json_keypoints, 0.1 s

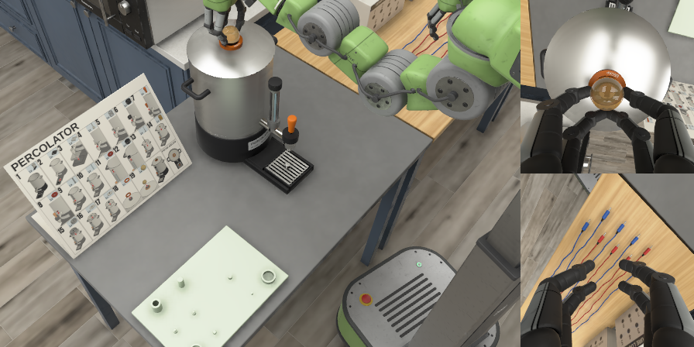R 494 -299 211, 0 0 -100, 57 82 0, 34, tips 19 -25 147, 18 25 146, -18 25 146, -18 -25 146. L 657 360 384, 0 0 -100, -43 90 0, 38, tips 18 26 145, 18 -28 146, -18 -5 145, -18 4 145. Base. Camera -290 873 1256, 49 -33 -81, -54 -84 1
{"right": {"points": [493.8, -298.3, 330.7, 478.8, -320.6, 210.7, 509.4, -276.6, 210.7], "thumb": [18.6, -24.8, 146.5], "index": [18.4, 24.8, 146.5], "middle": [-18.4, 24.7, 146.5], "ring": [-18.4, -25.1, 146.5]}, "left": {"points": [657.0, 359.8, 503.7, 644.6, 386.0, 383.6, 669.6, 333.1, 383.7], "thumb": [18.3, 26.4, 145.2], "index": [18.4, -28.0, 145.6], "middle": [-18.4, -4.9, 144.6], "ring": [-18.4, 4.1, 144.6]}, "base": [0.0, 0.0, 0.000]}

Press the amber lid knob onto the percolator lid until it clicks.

{"right": {"points": [494.4, -298.1, 330.4, 479.2, -320.5, 210.4, 510.0, -276.3, 210.3], "thumb": [18.6, -24.5, 146.6], "index": [18.4, 25.3, 146.9], "middle": [-18.4, 24.3, 147.0], "ring": [-18.4, -24.5, 146.5]}, "left": {"points": [657.3, 359.6, 491.2, 647.5, 378.9, 371.2, 666.1, 339.3, 371.3], "thumb": [18.4, -5.2, 131.3], "index": [18.4, 18.2, 121.7], "middle": [-18.4, 33.5, 114.0], "ring": [-18.4, -34.4, 113.6]}}
